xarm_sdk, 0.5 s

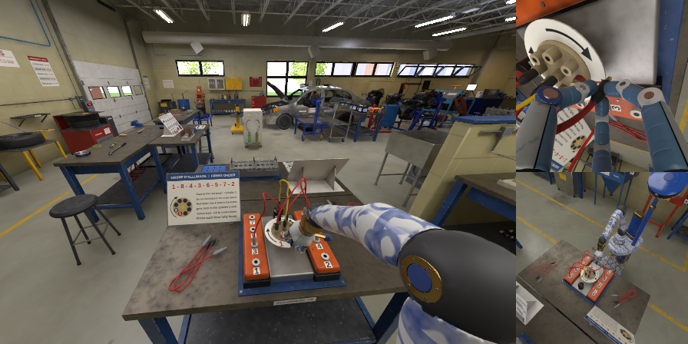R 538 156 184, 36 24 -90, -87 45 -23, 11, tips 0 -15 146, 10 6 145, -12 7 146. Base. Camera 28 174 752, 86 22 -46, 25 -97 0
arm.set_servo_cartesian([538.3, 156.5, 184.1, -166.0, 21.6, -112.1])
arm.set_gripper_position(65)
arm.move_thumb(0.0, -14.8, 146.1)
arm.move_index(9.9, 5.6, 144.8)
arm.move_middle(-12.3, 7.2, 145.8)
base.move(0.0, 0.0, 0.0)

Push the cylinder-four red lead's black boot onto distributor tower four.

arm.set_servo_cartesian([559.3, 224.7, 210.9, -165.9, 21.5, -116.1])
arm.set_gripper_position(0)
arm.move_thumb(0.0, -7.5, 143.2)
arm.move_index(3.8, 1.6, 141.8)
arm.move_middle(-4.0, 2.1, 141.9)
base.move(-0.2, -0.2, 0.0)
